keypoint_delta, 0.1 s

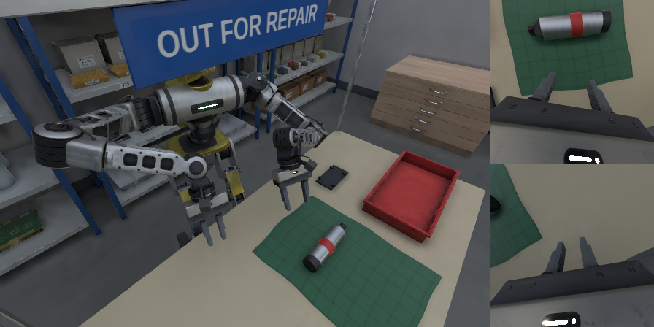R -79 576 376, 23 88 -41, -87 0 -49, 28. L 162 579 504, 23 89 -40, -91 5 -41, 60. Base. Camera 668, 0 64 77, 100 0 0

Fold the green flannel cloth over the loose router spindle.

R500500500 L494500509506496491500502504 B500500500
